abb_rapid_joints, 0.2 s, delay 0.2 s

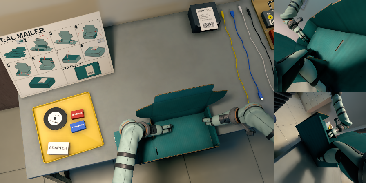R joints 34 42 -36 86 98 -60 -60, 510 -167 830, 38 9 -92, -1 100 9, 3, tips 12 46 102, 16 61 104, 4 62 103. L joints 38 14 -19 68 82 -86 -51, 519 76 797, 19 -2 -98, 3 100 -2, 81, tips 11 31 89, 17 -110 90, 2 -110 91. Torso joints 286. Base. Camera 219 216 2143, 34 -8 -94, -23 -97 0
T_ROB_R: MoveAbsJ [33.9,42.0,-35.8,85.8,98.3,-60.2,-60.4], vmax, fine, tool0;
T_ROB_R: g_MoveTo 3.1;
T_ROB_R: Set_thumb [11.5,46.2,102.3];
T_ROB_R: Set_index [16.0,61.3,104.2];
T_ROB_R: Set_middle [3.6,62.5,103.3];
T_ROB_L: MoveAbsJ [38.2,14.0,-19.2,67.9,82.4,-86.4,-51.2], vmax, fine, tool0;
T_ROB_L: g_MoveTo 80.6;
T_ROB_L: Set_thumb [11.4,31.1,89.2];
T_ROB_L: Set_index [17.0,-109.7,89.6];
T_ROB_L: Set_middle [2.4,-110.5,91.1];
Set_torso [286.0];
Set_base [0.0,0.0,0.0];

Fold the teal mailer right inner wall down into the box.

T_ROB_R: MoveAbsJ [33.7,40.2,-36.3,83.0,98.0,-59.6,-63.5], vmax, fine, tool0;
T_ROB_R: g_MoveTo 7.1;
T_ROB_R: Set_thumb [13.3,44.2,102.4];
T_ROB_R: Set_index [18.1,64.3,104.6];
T_ROB_R: Set_middle [3.7,65.8,104.1];
T_ROB_L: MoveAbsJ [38.3,13.6,-19.2,66.5,82.2,-86.0,-52.2], vmax, fine, tool0;
T_ROB_L: Set_thumb [18.9,24.1,95.2];
T_ROB_L: Set_index [19.1,-108.6,90.4];
T_ROB_L: Set_middle [7.4,-105.4,94.1];
Set_torso [284.2];
Set_base [0.0,0.1,0.0];
